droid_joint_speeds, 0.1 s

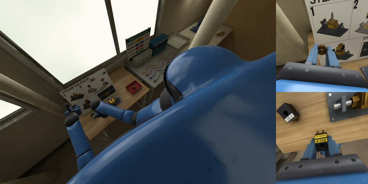R joints -28 14 80 0 -93 -150, 476 -7 79, 1 1 -100, -4 -100 -1, 35. L joints -8 7 89 0 -40 165, 663 135 179, 83 -11 -55, -28 -93 -23, 27. Torso joints 845. Base. Camera 80 -47 906, 38 -36 -85, -69 -72 0

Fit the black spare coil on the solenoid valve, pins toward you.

[0.19, 0.00, 0.26, -0.02, -0.15, 1.62, 1.00, 0.01, 0.00, -0.01, 0.01, 0.00, -0.01, 1.00, 0.000, 0.000, 0.000, 0.00]
